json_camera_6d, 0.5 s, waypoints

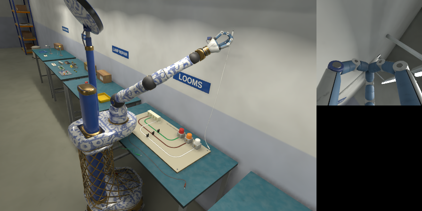R 438 -413 1144, 83 -44 -35, -39 0 -92, 0, tips 0 -9 133, 5 3 131, -7 5 134. Base. Camera 1022, 6 -89 -46
{"arm": {"position": [0.438, -0.413, 1.144], "rotation": [-0.402, -0.900, 0.167, -0.386, 0.001, -0.923], "gripper": 0.000, "thumb": [0.000, -0.009, 0.133], "index": [0.005, 0.003, 0.131], "middle": [-0.007, 0.005, 0.134]}, "base": [0.000, 0.000, 0.000]}

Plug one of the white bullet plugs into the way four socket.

{"arm": {"position": [0.438, -0.413, 1.144], "rotation": [-0.402, -0.900, 0.167, -0.386, 0.001, -0.923], "gripper": 0.000, "thumb": [0.000, -0.003, 0.129], "index": [-0.001, 0.000, 0.127], "middle": [0.002, -0.001, 0.127]}, "base": [-0.019, -0.012, 0.001]}
